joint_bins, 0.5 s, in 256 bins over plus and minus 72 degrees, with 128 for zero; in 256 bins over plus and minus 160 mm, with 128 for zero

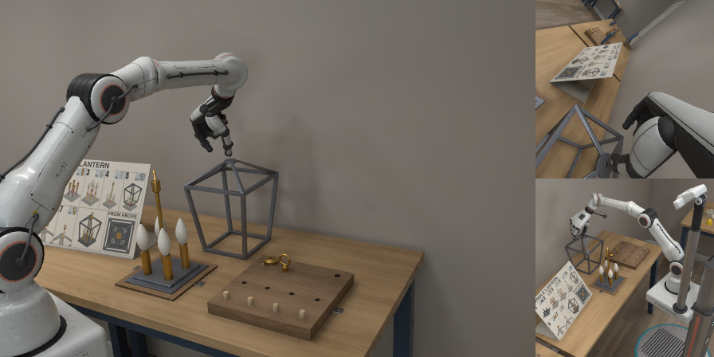R joints -5 40 55 17 82 -126, 789 205 282, 33 4 -94, -4 100 2, 37, tips 21 26 176, 21 106 178, 9 61 106, -14 57 94, -30 55 84. Torso joints 576. Base. Camera -231 -965 680, 69 65 -31, 67 -74 -6

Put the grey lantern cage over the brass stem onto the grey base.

129 128 127 128 129 127 68 128 128 128 128 128 128 128 128 128 128 128 128 128 128 128 128 128 128 128
